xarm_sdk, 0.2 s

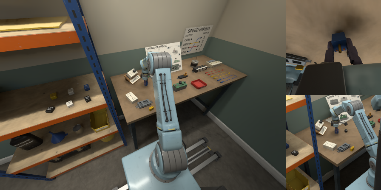R 640 -160 40, 0 1 -100, 65 -76 -1, 29. Camera 14 151 595, 64 -29 -71, -42 -91 0
arm.set_servo_cartesian([640.0, -160.0, 40.0, -179.6, -0.2, 40.6])
arm.set_gripper_position(338)

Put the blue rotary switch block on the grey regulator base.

arm.set_servo_cartesian([631.5, -156.2, 63.9, -179.5, -0.2, 34.2])
arm.set_gripper_position(212)
